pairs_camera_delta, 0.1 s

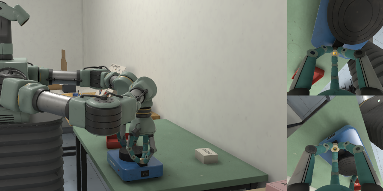R -4 217 1261, 0 99 16, -72 -11 68, 18, tips 0 -15 146, 14 9 146, -16 9 146. L -68 189 1431, -1 99 16, -23 15 -96, 17, tips 0 16 145, 15 -7 146, -15 -10 146. Base. Camera 489, 0 -99 -16

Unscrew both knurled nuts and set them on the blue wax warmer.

R: position x=+0 y=-1 z=+0 rotation rx=+0.0 ry=-4.2 rz=-1.1 grip=-15 thumb thumb_x=+0 thumb_y=+20 thumb_z=-11 index index_x=-24 index_y=-16 index_z=-18 middle middle_x=+27 middle_y=-14 middle_z=-18 | L: position x=-1 y=+0 z=-1 rotation rx=-0.2 ry=-4.2 rz=-1.1 grip=-15 thumb thumb_x=+0 thumb_y=-17 thumb_z=-9 index index_x=-26 index_y=+11 index_z=-17 middle middle_x=+26 middle_y=+18 middle_z=-19
